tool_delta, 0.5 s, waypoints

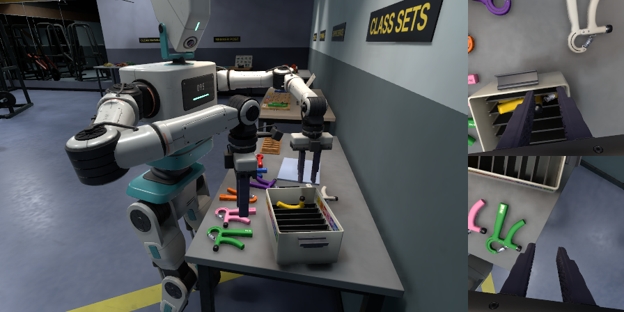R 18 398 570, 0 100 0, 11 0 -99, 34. L 254 448 812, 0 100 0, 100 0 4, 34. Base. Camera 606, 0 40 92, 100 1 0

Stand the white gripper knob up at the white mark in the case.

R500500500500500500500 L649583611500501491500 B500500500
